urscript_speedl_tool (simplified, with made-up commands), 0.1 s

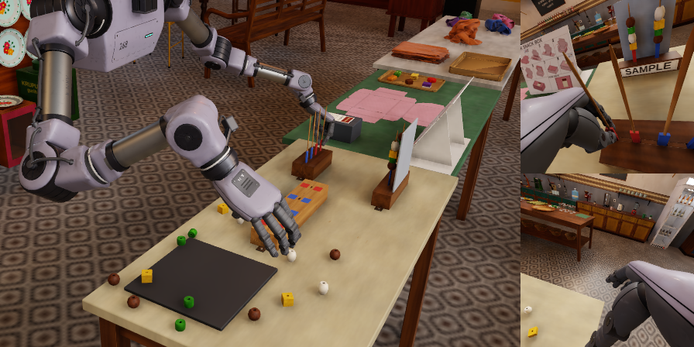R 37 523 893, 15 93 34, 85 6 -53, 96, tips 15 -12 123, 26 105 124, 5 106 125, -16 106 122, -40 102 103. L 260 775 1917, -5 96 -26, -100 -6 -3, 0, tips 15 -39 124, 21 -53 125, 5 -44 73, -11 -40 65, -27 -38 59. Base. Camera 857, 2 43 90, 100 -6 0

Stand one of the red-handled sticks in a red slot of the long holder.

right: speedl(in_tool([0.000, 0.000, 0.000, 0.00, 0.00, 0.00]), a=5)
right: rq_move(0)
right: set_thumb([0.000, 0.000, 0.000])
right: set_index([0.000, 0.000, 0.000])
right: set_middle([0.000, 0.000, 0.000])
right: set_ring([0.000, 0.000, 0.000])
right: set_little([0.000, 0.000, 0.000])
left: speedl(in_tool([0.029, 0.004, -0.110, 0.00, 0.00, 0.00]), a=5)
left: rq_move(254)
left: set_thumb([0.000, 0.000, 0.000])
left: set_index([0.000, 0.000, 0.000])
left: set_middle([0.000, -0.001, -0.015])
left: set_ring([0.000, 0.000, -0.013])
left: set_little([0.000, 0.000, 0.000])
set_base([0.000, 0.000, 0.00])
